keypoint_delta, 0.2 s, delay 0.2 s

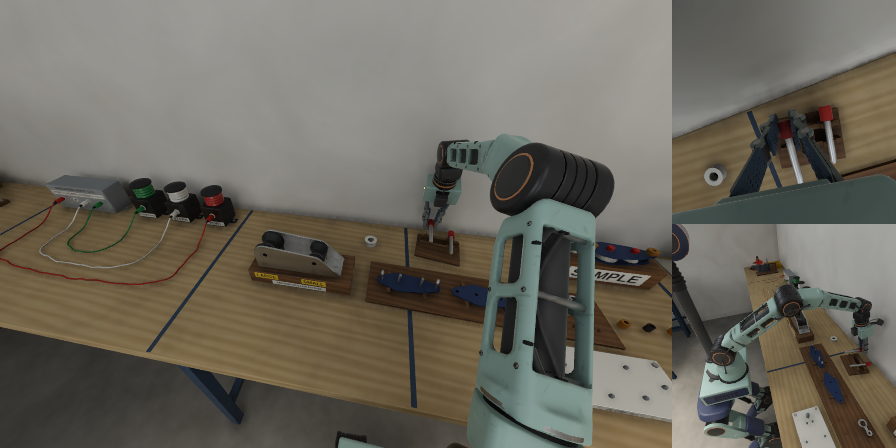R 325 540 674, 10 97 24, 96 -3 -29, 20. Base. Camera 616, 0 64 77, 100 0 0

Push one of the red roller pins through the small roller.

R473459480509503481473503502 B500500500
